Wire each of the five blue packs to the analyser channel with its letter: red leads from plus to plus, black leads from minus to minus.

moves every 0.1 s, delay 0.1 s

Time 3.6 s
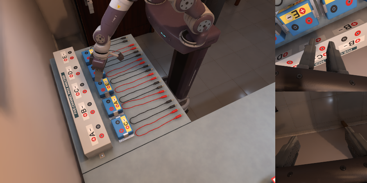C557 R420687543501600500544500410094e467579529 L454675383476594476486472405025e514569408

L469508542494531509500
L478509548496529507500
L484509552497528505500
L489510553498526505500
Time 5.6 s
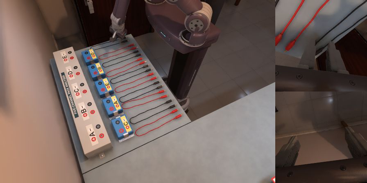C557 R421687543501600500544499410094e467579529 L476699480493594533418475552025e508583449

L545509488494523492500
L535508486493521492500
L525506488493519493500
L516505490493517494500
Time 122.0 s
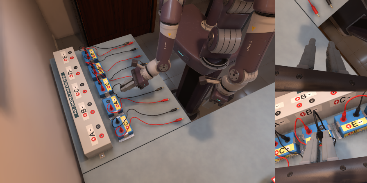C557 R486682372421557480476500597011e538586412 L579667343484598507541500591025e590549370

R484487496
R469481492
R461496491
R462516491
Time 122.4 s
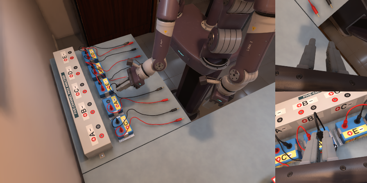C557 R480678369421557480476500597011e534584413 L579667343484598507541500591025e590549370

R475529494
R490535498
R499530500
R501522501
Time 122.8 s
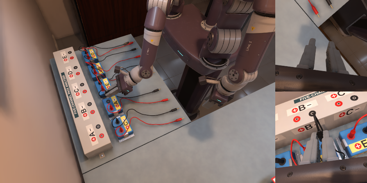C557 R468689366420557481476500597011e526595410 L579667343484598507541500591025e590549370

R501512502
R501504502
hold
hold
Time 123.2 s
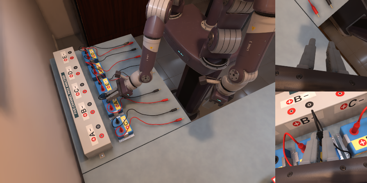C557 R468695366421557480476500597011e525601408 L579667343484598507541500591025e590549370

R501503501
R501507501
R501509501
R501509501
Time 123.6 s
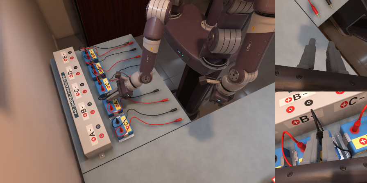C557 R468697366421557480476500597011e525602408 L579667343484598507541500591025e590549370

R501511501
R501513501
R501515501
R501518501e497511495 Le500500501
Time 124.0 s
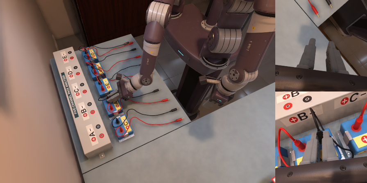C557 R468700366419556480476500597011e525606407 L579667343484598507541500591025e590549370

R501518501
hold
hold
R501508501
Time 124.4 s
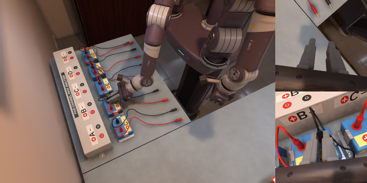C557 R468701366418554480477501597011e525608406 L580667344484598507541501591025e590549370

R501502501
R501500501
R501500501501500498514
R502500501500500499500
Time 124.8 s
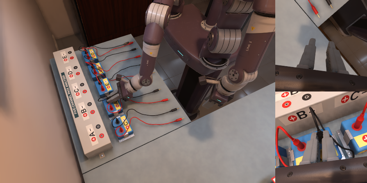C557 R468701366420557480476500597011e525606406 L579667343484598507541500591025e590549370

hold
R500499501
R501498502
R507493503
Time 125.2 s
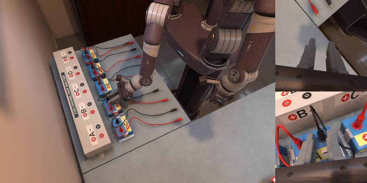C557 R468701366420557480476500597025e525606406 L579667343484598507541500591025e590549370

R514487504
R521481506
R525478508500500499500
R522482510499498493500
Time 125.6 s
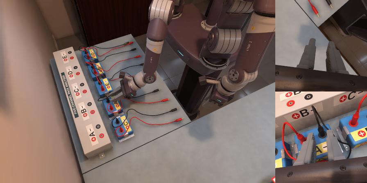C557 R474696367421557480476500597025e529600407 L579667343484598507541500591025e590549370

R519488513498495486500
R523493522498494481500
R529498531500495478500
R534502538501496477500
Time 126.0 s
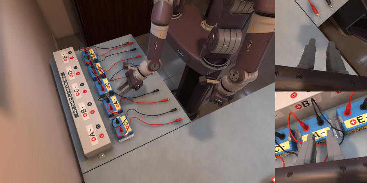C557 R484690373433570474470507595025e530585414 L579667343484598507541500591025e590549370

R536505542502497478500
R536508544504497479500
R535511545505498479500
R535513546506499479500
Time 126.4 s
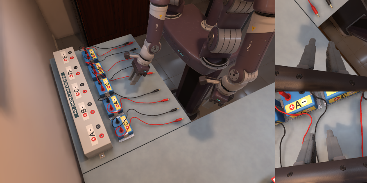C557 R499692390461588473468514594025e530575427 L579667343484598507541500591025e590549370

R534514546508499479500
R533516544510499478500
R531517541511500478500
R524516532511501480500
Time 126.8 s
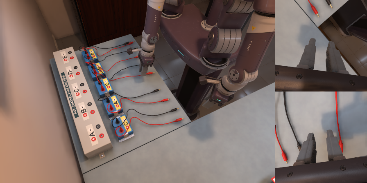C557 R514698410490598484471513595025e529575438 L579667343484598507541500591025e590549370

R518514524511501482500
R511513516511500483500
R506511510511500485500
R503506505507501491500
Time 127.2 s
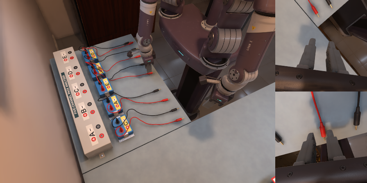C557 R522705421518598500474504597025e521580434 L579667343484598507541500591025e590549370

R501502502
R501500502500500500500
hold
R500500500500500499497
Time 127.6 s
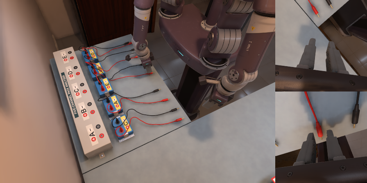C557 R523706422525596507475500597025e517583431 L579667343484598507541500591025e590549370

R501502499501500494500
R503504500503500488500
R504506500503500486500
R503507500503500486500
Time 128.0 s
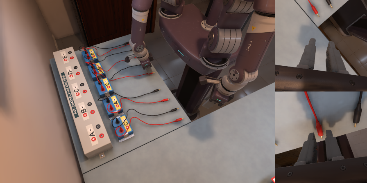C557 R523707422534594509475500597022e514586430 L579667343484598507541500591025e590549370

R502508500503500485500
R501508501503500486500
R501508501502500492500
R501508501
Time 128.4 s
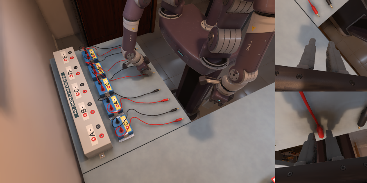C557 R524711421554583514475500597022e506596428 L579667343484598507541500591025e590549370

R501505501
R500502501500500500478
hold
hold
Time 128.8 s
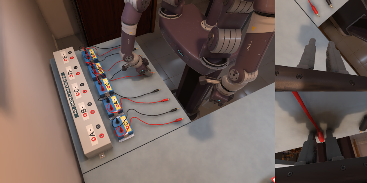C557 R524713422556582515475500597016e504599427 L579667343484598507541500591025e590549370

hold
R501501500
R501496500
R501489500498501501500
R499479501494501500500
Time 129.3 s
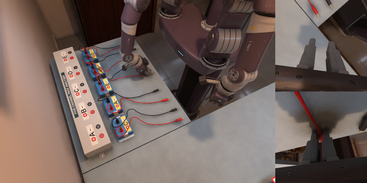C557 R524712421556582515475500597011e505598427 L579667343484598507541500591025e590549370

R496471503488501500500
R491465505484501502500
R485461507481501503500
R478460509480501505500
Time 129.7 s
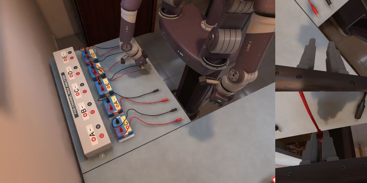C557 R522701422554584499477516596011e506586436 L579667343484598507541500591025e590549370

R472462511481501507500
R466465512482500509500
R462467512482500510500
R459471513484501511500
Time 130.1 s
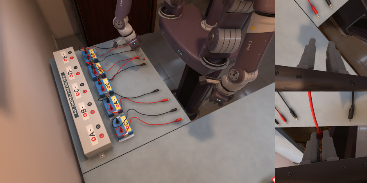C557 R510684426545585473475541588011e509571455 L579667343484598507541500591025e590549370

R457474514485501513500
R454477514487501515500
R452480514488501516500e505498520
R452482514489501516500 Le500500499
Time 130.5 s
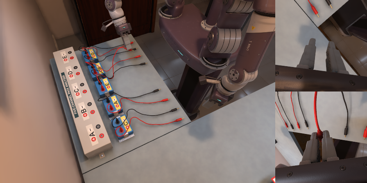C557 R491672432528583452467555577011e511566467 L579667343484598507541500591025e590549370

R450484514491502517500
R449487514492503519500
R449489514493503520500
R447491515495503521500
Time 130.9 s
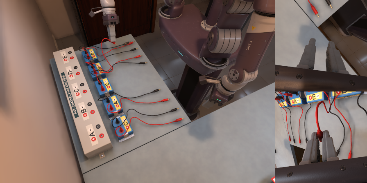C557 R469665437506579439454556569011e510567474 L579667343484598507541500591025e590549370

R446494514496503523500
R446499513498504525500
R448503512501506526500
R455506510503506525500
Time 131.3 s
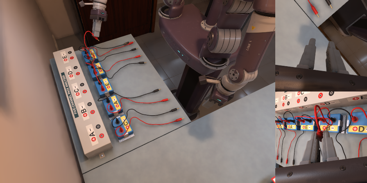C557 R445663443478572435440543567011e507572478 L579667344484598507541500591025e590549370

R464508507504506523500e504524498 Le500500499
R473511505505506521500
R481512502506506518500
R488513500506506514500
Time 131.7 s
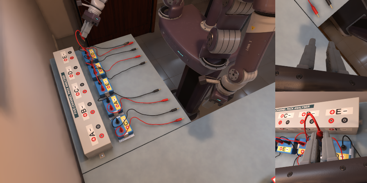C557 R428667446449563441435517574011e507582478 L579667343484599507541500591025e590549370

R493512499506505511500e505514494
R497507499504503507500e501507496
R500503500
hold
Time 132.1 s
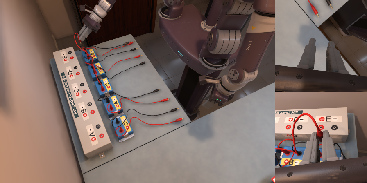C557 R424671446436558450438500579011e509587475 L579667343484599507541500591025e590549370

hold
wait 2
R501500499
hold
R501499499
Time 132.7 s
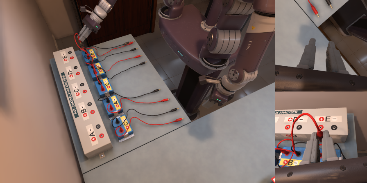C557 R424672446435557450439500579011e509588475 L579667343484599507541500591025e590549370

hold
hold
R487499489
R473499477
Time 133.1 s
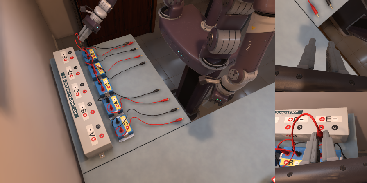C557 R425672446435557450439500579011e509588475 L579667343484599507541500591025e590549370

R469505472
R471512473
R481520482
R492525493
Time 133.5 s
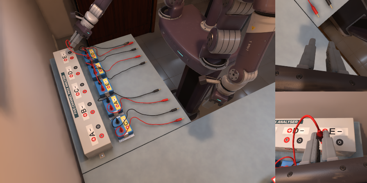C557 R412674435436558450438500579011e500593470 L579667343484598507541500591025e590549370

R499522499
R501516501
R501509501
hold
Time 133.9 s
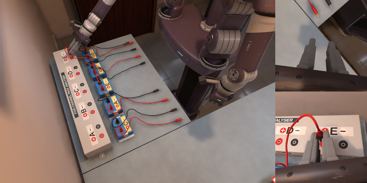C557 R410684433435557450438500579011e496602468 L579667343484598507541500591025e590549370

hold
hold
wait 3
R501498501
hold
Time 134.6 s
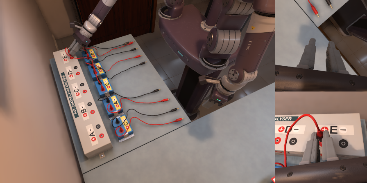C557 R410685433435558450439500579011e496603468 L579667343484599507541500591025e590549370

hold
hold
R500503500
R501508500
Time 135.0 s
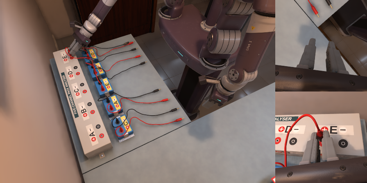C557 R410685433435558450439500579011e496603468 L579667343484599507541500591025e590549370

R501509501
R501509501
R501511500
R501513500
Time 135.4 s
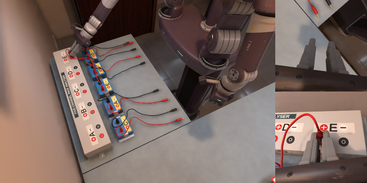C557 R410688433435557450438500579011e495606468 L579667343484598507541500591025e590549370

R501515500
R501519500
hold
R501515501
